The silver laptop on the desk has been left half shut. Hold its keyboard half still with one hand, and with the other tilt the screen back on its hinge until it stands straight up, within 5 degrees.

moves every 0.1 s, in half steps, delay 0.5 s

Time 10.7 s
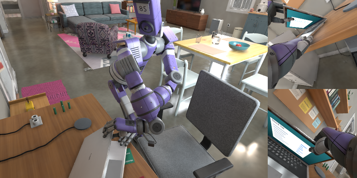C530 R474641387424565500435424491000t516542624i519557626m504556624r488555621e495576431 L500687423483595473553532579038t555396575i527349586m505338590r482348587e570632509

R497494500499500496500t500499500i500501500m500501500r500501500 Li501514515m500519520r500512513
R490488501499500493500i499502500m500502500r500502500 L515542511i501514516m500519520r500513513
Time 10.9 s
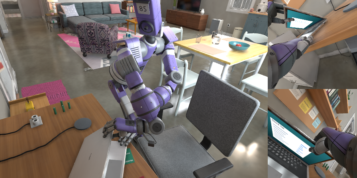C530 R474641387424565500435424491000t516542624i519557626m504556624r488555621e495577431 L500687423482594472553533578037t555396575i527350587m504339591r482349589e570632509

R482480500499500490500t499500499i499503500m500503500r500503500 Li501516516m500517518r500513513
R470472499500500487500t499501499i499503500m500503500r500503500 Li501516516m500518519r500512512
